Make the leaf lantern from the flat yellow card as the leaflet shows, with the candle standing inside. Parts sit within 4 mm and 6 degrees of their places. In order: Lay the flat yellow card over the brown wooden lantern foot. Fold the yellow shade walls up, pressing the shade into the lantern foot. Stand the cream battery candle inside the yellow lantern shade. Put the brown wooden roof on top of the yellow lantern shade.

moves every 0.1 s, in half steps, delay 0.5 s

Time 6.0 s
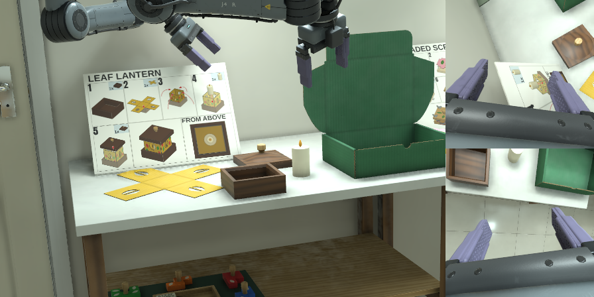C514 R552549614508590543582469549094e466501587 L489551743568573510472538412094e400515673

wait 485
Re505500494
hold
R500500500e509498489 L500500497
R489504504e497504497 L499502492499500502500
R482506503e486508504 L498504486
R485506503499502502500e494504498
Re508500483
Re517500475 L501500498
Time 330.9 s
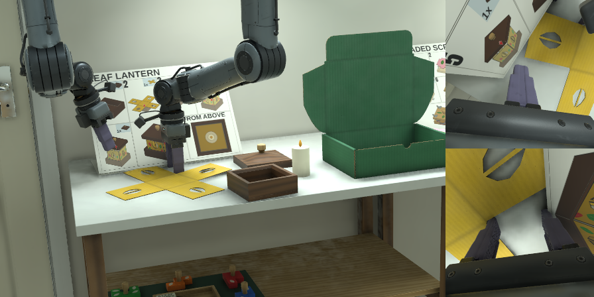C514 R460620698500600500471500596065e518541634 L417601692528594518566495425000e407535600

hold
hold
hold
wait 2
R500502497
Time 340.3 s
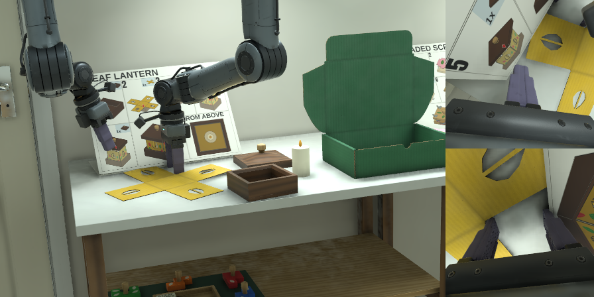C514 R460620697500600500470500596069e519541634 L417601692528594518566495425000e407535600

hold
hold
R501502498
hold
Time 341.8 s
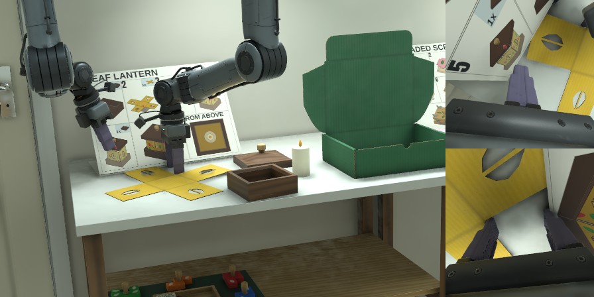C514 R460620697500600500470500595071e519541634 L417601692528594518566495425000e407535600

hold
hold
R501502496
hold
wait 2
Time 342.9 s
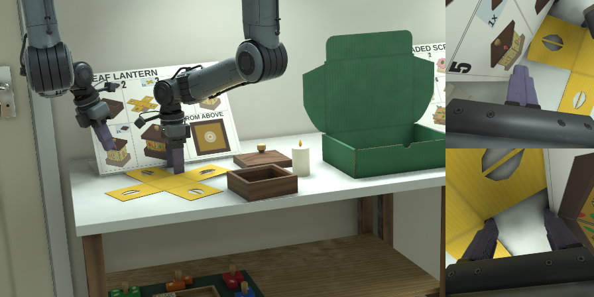C514 R460620697500600500470500595071e519541633 L417601692528594518566495425000e407535600

hold
hold
hold
hold
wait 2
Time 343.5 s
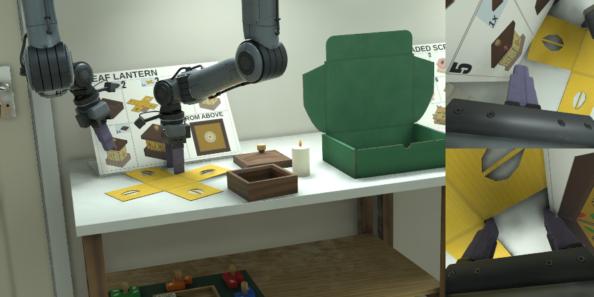C514 R460620697500600500470500595071e519541633 L417601692528594518566495425000e407535600

hold
hold
R501502498500502500506
hold
R500502497
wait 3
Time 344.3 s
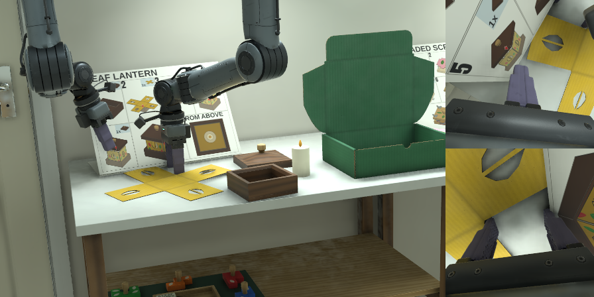C514 R460620697500600500470500596072e519541633 L417601692528594518566495425000e407535600

hold
hold
R501502496500500500500
hold
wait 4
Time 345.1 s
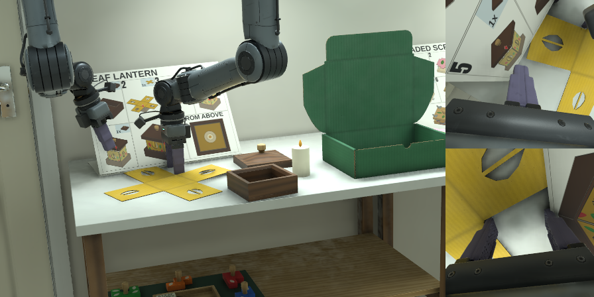C514 R460620697500600500471500596074e519541633 L417601692528594518566495425000e407535600

hold
hold
hold
hold
hold
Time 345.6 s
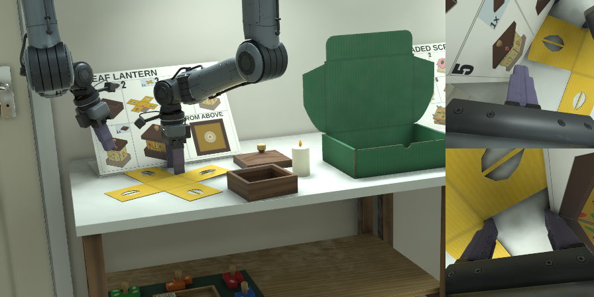C514 R460621696500600500470500596074e519541633 L417601692528594518566495425000e407535600

hold
hold
hold
hold
R500502497
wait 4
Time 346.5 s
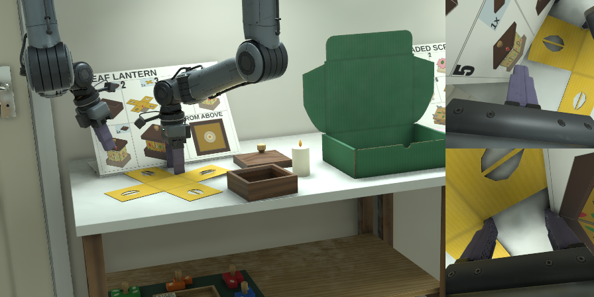C514 R460621696500600500470500596074e519541633 L417601692528594518566495425000e407535600

hold
hold
hold
hold
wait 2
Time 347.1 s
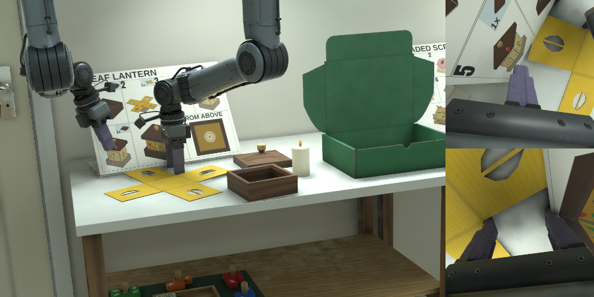C514 R460620696500600500471500596074e519541633 L417601692528594518566495425000e407535600

hold
hold
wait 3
R500502497500500500505
hold
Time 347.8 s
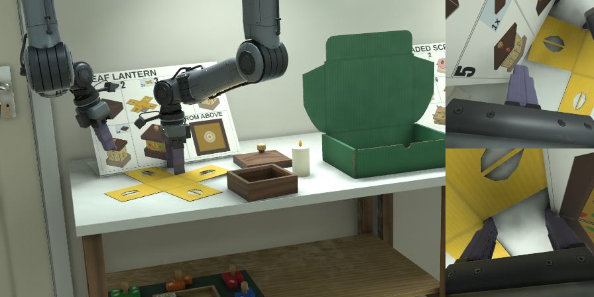C514 R460620696500600500471500596075e519541633 L417601692528594518566495425000e407535600

hold
hold
hold
hold
hold
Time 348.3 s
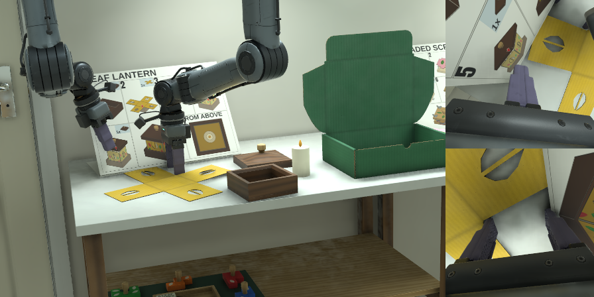C514 R460621696500600500470500596075e519541633 L417601692528594518566495425000e407535600

hold
hold
hold
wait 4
R500502497
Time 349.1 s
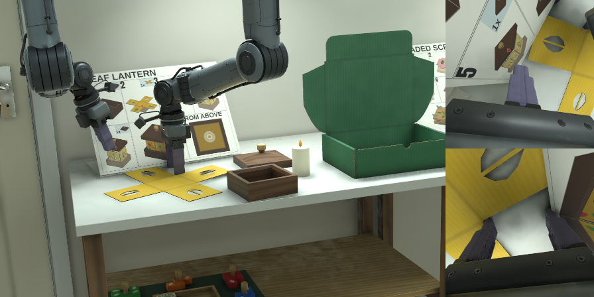C514 R460620696500600500471500596076e519541633 L417601692528594518566495425000e407535600

hold
hold
hold
hold
hold
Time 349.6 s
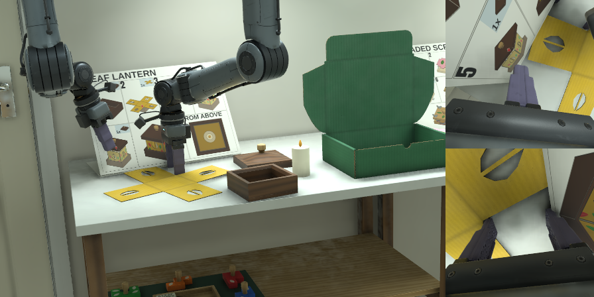C514 R460620696500600500471500596076e520541633 L417601692528594518566495425000e407535600

hold
hold
hold
hold
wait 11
